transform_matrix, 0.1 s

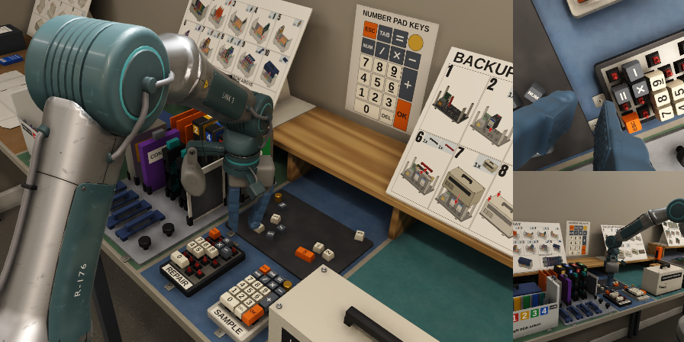R 510 258 64, -7 4 -100, -84 54 8, 21. Base. Camera 72 -344 699, 52 64 -57, 78 -63 0
matrix: -0.539 -0.839 -0.066 0.510 -0.842 0.538 0.045 0.258 -0.002 0.080 -0.997 0.064; gripper: 0.021
base: 0.000 0.000 0.000

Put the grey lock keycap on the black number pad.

matrix: -0.784 -0.617 -0.063 0.552 -0.620 0.779 0.087 0.241 -0.005 0.107 -0.994 0.052
